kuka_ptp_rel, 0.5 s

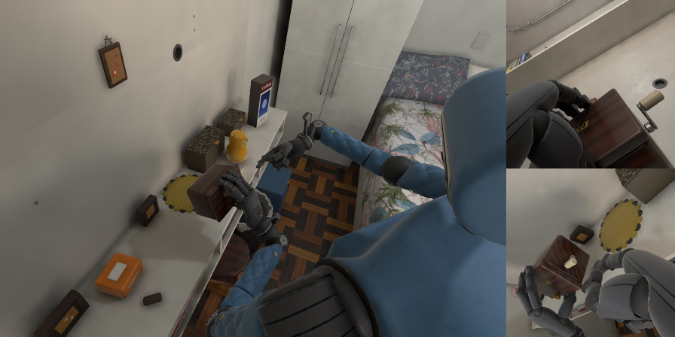R joints 59 13 -46 48 -67 83 -153, 528 -10 217, -74 68 -4, 59 61 -52, 0, tips 35 77 95, 30 110 120, 6 40 65, -13 38 59. L joints 21 14 -58 86 -105 -93 96, 504 173 201, 82 57 2, 2 1 -100, 96, tips 17 15 121, 29 -105 123, 6 -102 125, -18 -105 122. Torso joints 432. Camera -24 395 823, 64 -36 -68, -42 -90 9

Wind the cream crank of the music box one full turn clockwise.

R: PTP_REL {A1 0.79, A2 -0.20, A3 0.15, A4 -2.09, A5 0.18, A6 1.01, A7 -1.13}
L: PTP_REL {A1 8.57, A2 -9.41, A3 2.99, A4 -24.36, A5 5.81, A6 3.34, A7 11.96}
L: GRIP(87.6)
